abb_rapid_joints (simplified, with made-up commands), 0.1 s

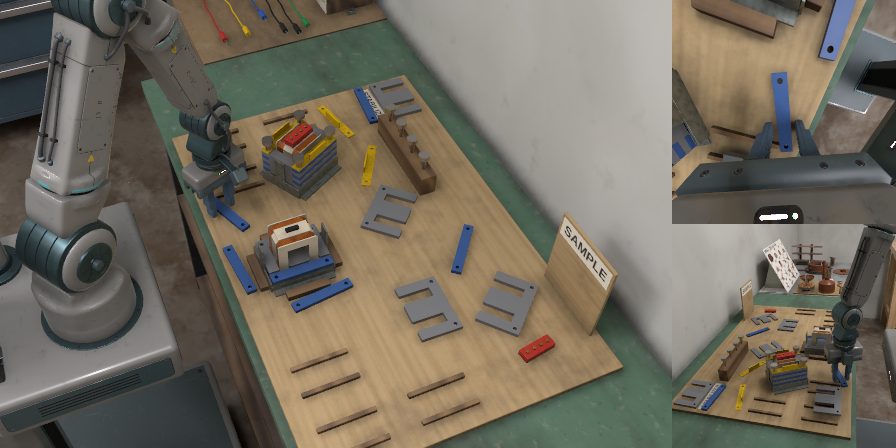R joints -33 21 0 140 0 19 -80, 331 175 25, 0 0 -100, -93 -38 0, 32. Torso joints 457. Base. Camera 143 -849 1138, 25 61 -76, 92 -39 -1
MoveAbsJ [-32.7,21.3,0.2,139.9,0.3,18.6,-79.7], v10, fine, tool0;
g_MoveTo 31.8;
Set_torso [456.9];
Set_base [0.0,0.0,0.0];

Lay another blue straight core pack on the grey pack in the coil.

g_MoveTo 0.0;
